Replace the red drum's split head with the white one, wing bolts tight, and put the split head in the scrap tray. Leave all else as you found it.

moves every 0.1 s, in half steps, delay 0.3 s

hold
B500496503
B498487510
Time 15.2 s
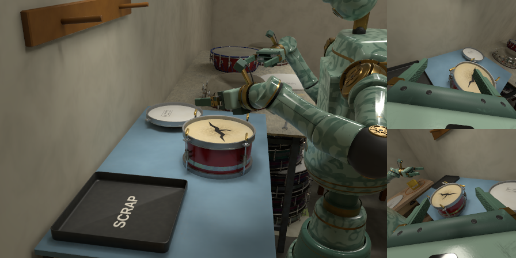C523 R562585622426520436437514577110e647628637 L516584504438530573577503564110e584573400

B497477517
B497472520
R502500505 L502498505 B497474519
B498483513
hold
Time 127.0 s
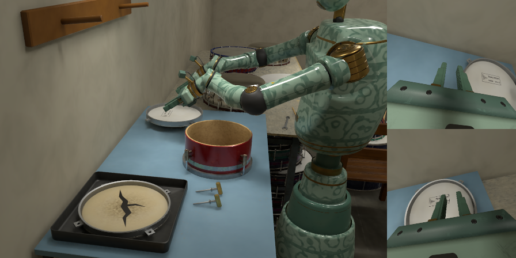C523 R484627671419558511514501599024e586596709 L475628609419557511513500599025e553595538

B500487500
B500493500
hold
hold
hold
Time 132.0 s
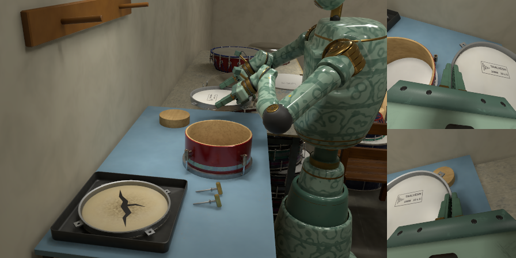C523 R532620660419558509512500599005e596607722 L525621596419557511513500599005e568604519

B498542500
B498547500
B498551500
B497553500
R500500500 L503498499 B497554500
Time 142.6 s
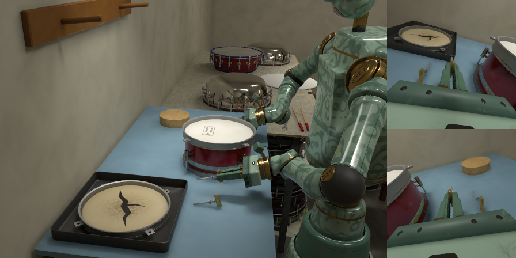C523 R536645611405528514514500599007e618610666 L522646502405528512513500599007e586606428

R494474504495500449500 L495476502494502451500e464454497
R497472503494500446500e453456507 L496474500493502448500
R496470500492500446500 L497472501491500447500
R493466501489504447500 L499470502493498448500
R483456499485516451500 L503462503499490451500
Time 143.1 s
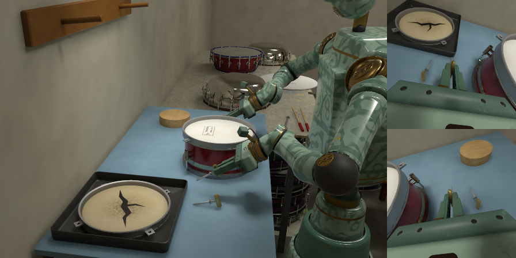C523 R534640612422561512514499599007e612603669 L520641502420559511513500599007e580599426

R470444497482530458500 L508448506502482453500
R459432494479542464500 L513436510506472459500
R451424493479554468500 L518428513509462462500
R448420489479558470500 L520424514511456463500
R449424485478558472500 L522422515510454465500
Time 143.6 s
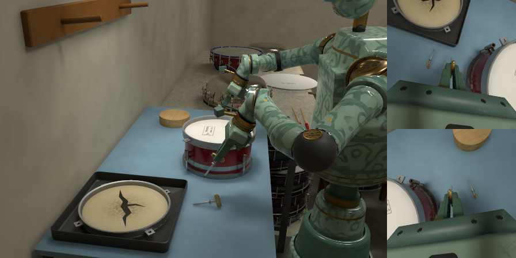C523 R528626611460591508534506594007e592589665 L522628504457590504500495600007e566585432

R454434476480560477500 L527432522509452467500
R457450469484564482500 L537444530509450471500
R462470458489566486500 L547464542506446478500
R467486447491568491500 L554482549504444482500
R471494444494570493500 L559492554504444486500
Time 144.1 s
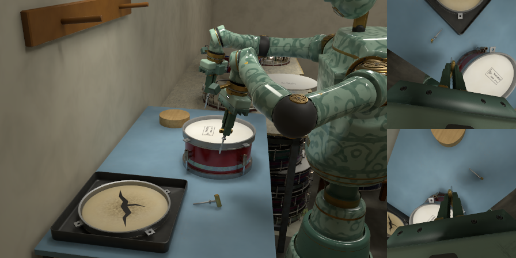C523 R516608607485599504577509563007e576573654 L528610509483598501461492592007e558571438

R472496445494568493500 L560496556503444488500
R477500445494562493500 L551500552503450488500
R483506450495552496500 L538504546502458490500
R490508465497536497500 L522508534501470494500
R497508479498522499500 L510506522502484496500
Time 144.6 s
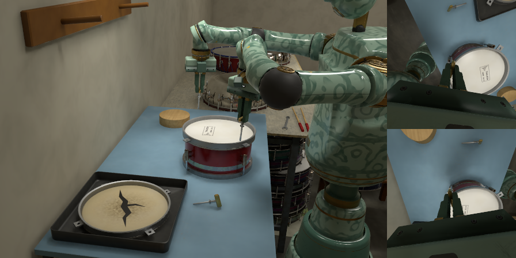C523 R506605591499600501600501498007e564562634 L544607524497600500418497557007e550557451

R501504489 L504504511
R502500496500502500500 L503500503502498501500
hold
hold
L500500500
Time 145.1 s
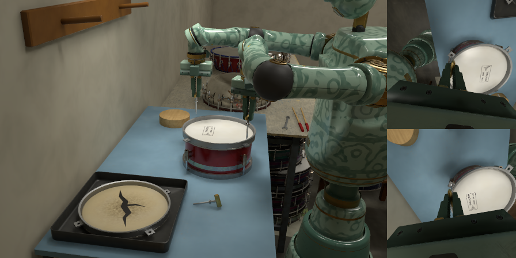C523 R505607586500600500598500479007e562561629 L547608529500600501410500544007e548556456

R501502498 L500502500
R501504498 L501504498
R501506498 L501506498
R500508500 L500508500498500499500
R500510500 L500510500
R500510500 L500510500
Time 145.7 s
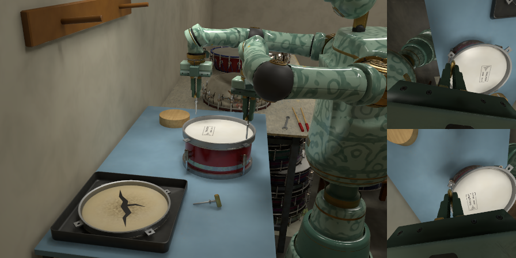C523 R504608585500600500598500479007e562562629 L546609529500600501410499544007e548557456

R499508497 L501510498
R501508498 L501508498
R501508498 L501508498
R502510501 L502510501
R502510501 L502510501
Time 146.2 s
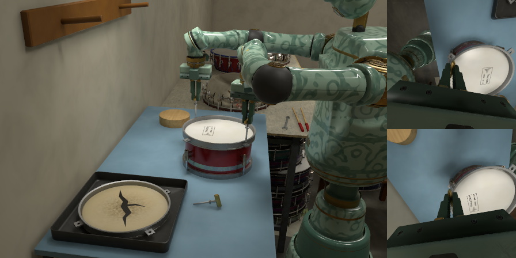C523 R504610585500600500598500479007e562563629 L546612529500600501410500544007e548558456

R502510501 L503510499
R501508498 L501510498
R501508498 L500510500
R502510501 L500510500
R502510501 L502510501
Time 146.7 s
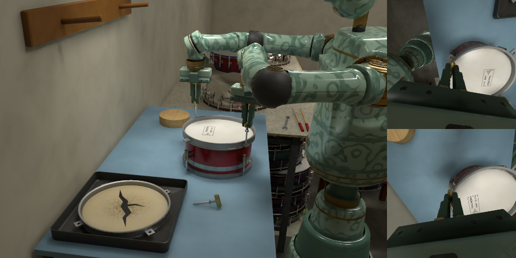C523 R504613585500600500598500479007e562565629 L546615529500600501410500544007e548560456

R502510501 L502508501
R501510498 L502508501
R500508500 L501510498
R500508500 L501510498
R502510501 L502510501
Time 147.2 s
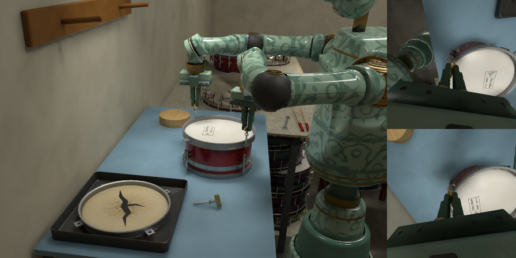C523 R504617585500600500598500479007e562567629 L546618529500600501410500544007e547563456

R503510499 L502510501
R503508499 L500508500
R503508499 L501508498
R502510501 L503510499
R500510500 L502510501
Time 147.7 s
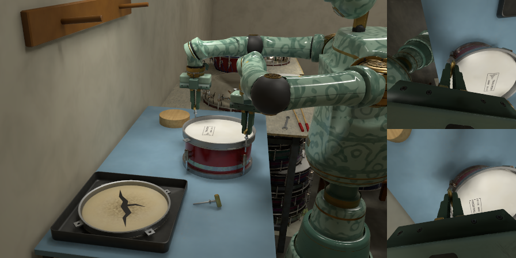C523 R504619585500600500598500479007e562568629 L546621529500600501410500544007e547564456

R500508500 L500510500
R501508498 L500510500
R503510499 L503510499
R503510499 L502508501
R503508499498500499500 L500506500
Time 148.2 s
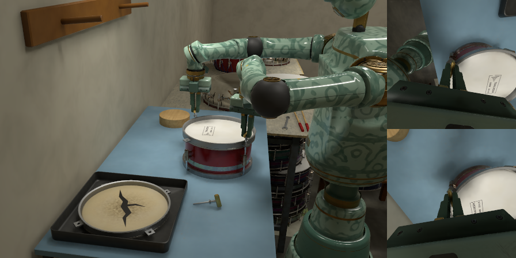C523 R504622585500600500598500479007e562570629 L546624529500600501410500544007e548567456

R503510499 L500508500
R501498498 L500500500
hold
hold
R503498499500500500500
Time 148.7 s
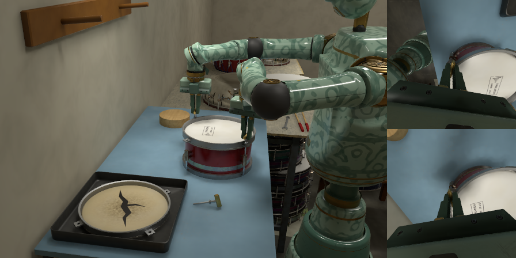C523 R504623585500600500598500479007e562571629 L546625529500600500410500544007e548567456

hold
hold
R503502499
R503504499499506497500 L501500498500508500500
R503504499499540497500 L500500500500544500500
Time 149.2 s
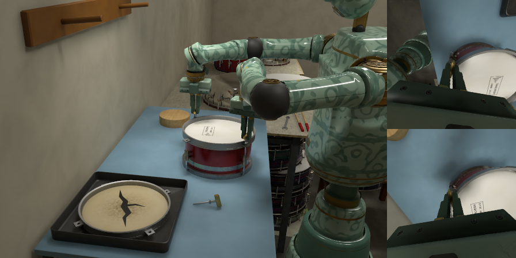C523 R504623585499600500598500479007e562571629 L546625529500600500410500544007e548567456

R503504499501576498500 L500500500502584501500
R503504499501594498500 L501500498502602501500
R503504499501596498500 L501500498502604501500
R503504499503596499500 L503500499502604501500
R503504499503598497500 L503500499502606501500e505538504
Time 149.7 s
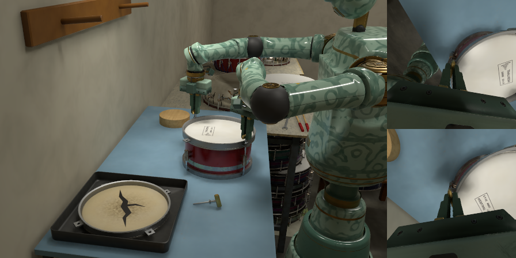C523 R504623585500600499583500444007e562569629 L546625529500600500437500577007e548570456

R502504501502598496500 L503500499502606501500
R502504501501598498500 L501500498502606501500
R504504502503596499500 L501500498502606501500
R504506502503596497500 L501500498504606502500
R502506501503598497500 L501500498504604502500e509542504
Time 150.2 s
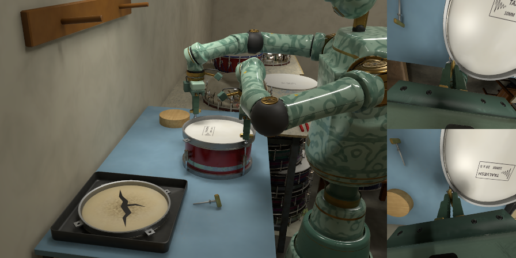C523 R504623585500600499499499400007e562563629 L546625529501600500539500592007e549580457

R502506501503598499500 L501500498504604502500
R502506501503598499500 L503500499504606502500
R503506503503596499500 L503500499502606501500
R503506503503596497500 L503500499502606501500e511538510
R503506503503590497540 L500500500502598501540
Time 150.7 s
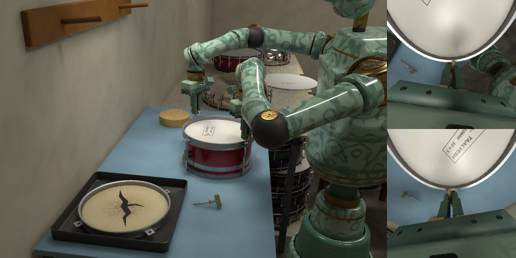C523 R504623585500600499421499439007e562558628 L546625529500600500599500517007e550589459

R503506503503558499540 L502500501503560499540
R502502501503522499538 L502500501503520499540
L502500501500504500517
hold
hold
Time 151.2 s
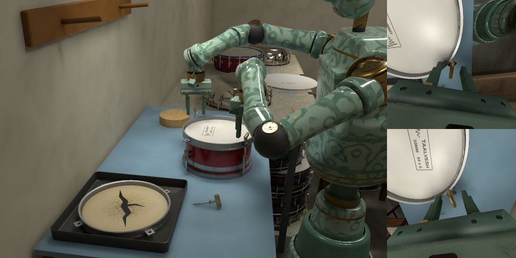C523 R504624585500600499400500496059e562554627 L546625529501600501588500452047e552595461

hold
hold
R500498500497450501515 L501498498500450500515
R500498500497400501500e499518506 L501498498500400500500e492472488
R500500500497384501500 L500498500498384499500
R501498498497382501500 L502500501499384497500
